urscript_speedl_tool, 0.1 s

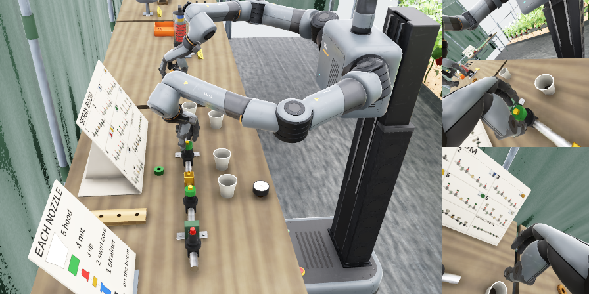R -153 677 1395, 0 100 1, -98 0 19, 39, tips 17 18 124, 26 74 124, 6 75 124, -13 41 66. L -90 754 1104, 0 100 0, -40 0 -92, 43, tips 17 -17 123, 26 -76 124, 6 -77 124, -13 -40 66. Base. Camera 1716, 1 57 82, 100 -2 0

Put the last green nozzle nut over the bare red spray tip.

speedl(in_tool([0.000, 0.000, 0.000, 0.00, 0.00, 0.00]), a=5) # right
rq_move(149) # right
set_thumb([0.000, 0.000, 0.000]) # right
set_index([0.000, 0.000, 0.000]) # right
set_middle([0.000, 0.000, 0.000]) # right
set_ring([0.000, 0.000, 0.000]) # right
speedl(in_tool([-0.034, 0.020, -0.086, 0.00, -0.01, -0.34]), a=5) # left
rq_move(138) # left
set_thumb([0.000, 0.000, 0.000]) # left
set_index([0.000, 0.000, 0.000]) # left
set_middle([0.000, 0.000, 0.000]) # left
set_ring([0.000, 0.000, 0.000]) # left
set_base([0.000, 0.000, 0.00])
